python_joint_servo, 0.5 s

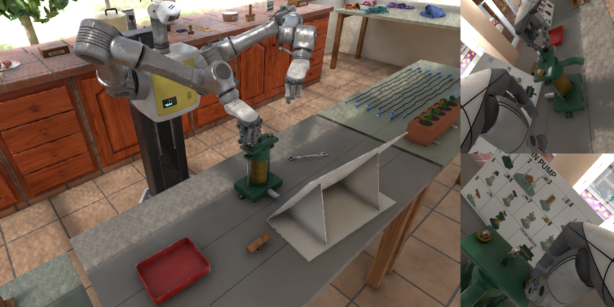R joints 125 52 -115 116 77 -47 83, 656 -62 222, 0 -1 -100, 98 21 -1, 1, tips 17 39 134, 17 63 135, 7 49 68, -11 46 60. L joints 104 79 -83 113 118 -54 -7, 603 202 264, 0 -1 -100, -49 87 -1, 14, tips 16 -30 122, 18 -72 124, 7 -47 80, -11 -44 71. Torso joints 595. Base. Camera 1269 -652 765, -63 53 -57, 65 76 -3
right.servo_j([2.178, 0.915, -2.009, 2.018, 1.342, -0.815, 1.454])
right.gripper.move(0.001)
right.move_thumb(0.017, 0.039, 0.134)
right.move_index(0.017, 0.063, 0.135)
right.move_middle(0.007, 0.049, 0.068)
right.move_ring(-0.011, 0.046, 0.060)
left.servo_j([1.817, 1.375, -1.450, 1.973, 2.065, -0.937, -0.125])
left.gripper.move(0.014)
left.move_thumb(0.016, -0.030, 0.122)
left.move_index(0.018, -0.072, 0.124)
left.move_middle(0.007, -0.047, 0.080)
left.move_ring(-0.011, -0.044, 0.071)
torso.move(0.595)
base.move(0.000, 0.000, 0.000)

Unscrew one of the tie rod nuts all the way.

right.servo_j([1.869, 1.008, -1.584, 1.807, 1.957, -0.773, 0.017])
right.gripper.move(0.000)
right.move_thumb(0.018, 0.053, 0.130)
right.move_index(0.020, 0.049, 0.130)
right.move_ring(-0.011, 0.045, 0.061)
left.servo_j([1.816, 1.374, -1.450, 1.971, 2.066, -0.938, -0.126])
left.move_index(0.017, -0.072, 0.124)
left.move_middle(0.007, -0.047, 0.079)
